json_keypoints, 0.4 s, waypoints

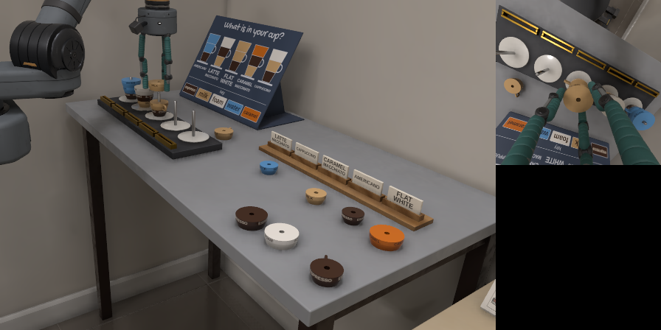R 554 208 118, 0 1 -100, -93 36 0, 57. Base. Camera -18 -987 444, 55 74 -39, 81 -58 5
{"arm": {"points": [553.3, 207.7, 237.8, 589.4, 194.7, 117.8, 517.6, 222.1, 117.8]}, "base": [0.0, 0.0, 0.000]}

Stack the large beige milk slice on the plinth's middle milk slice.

{"arm": {"points": [552.9, 207.6, 213.0, 584.7, 196.3, 93.0, 521.6, 220.4, 93.0]}, "base": [0.0, -0.1, 0.000]}
